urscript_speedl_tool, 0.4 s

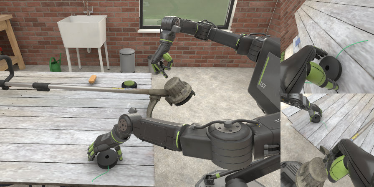R 115 377 770, 39 88 -25, -91 33 -25, 0, tips 21 44 81, 18 48 125, 6 44 74, -10 40 66, -22 39 60. L -129 596 506, 1 100 0, 98 -1 -21, 93, tips 15 4 125, 21 -102 126, 4 -105 126, -12 -102 121, -28 -101 104. Camera 620, 0 52 85, 100 0 0

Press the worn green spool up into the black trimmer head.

speedl(in_tool([0.000, 0.000, 0.000, 0.00, 0.00, 0.00]), a=5) # right
rq_move(255) # right
set_thumb([0.000, 0.000, 0.000]) # right
set_index([0.000, 0.000, 0.000]) # right
set_middle([0.000, 0.000, 0.000]) # right
set_ring([0.000, 0.000, 0.000]) # right
set_little([0.000, 0.000, 0.000]) # right
speedl(in_tool([0.001, -0.001, 0.008, 0.00, 0.00, 0.00]), a=5) # left
rq_move(18) # left
set_thumb([0.000, 0.006, -0.001]) # left
set_index([0.001, -0.004, -0.001]) # left
set_middle([0.000, 0.003, 0.000]) # left
set_ring([0.000, 0.007, 0.000]) # left
set_little([0.000, 0.004, 0.002]) # left
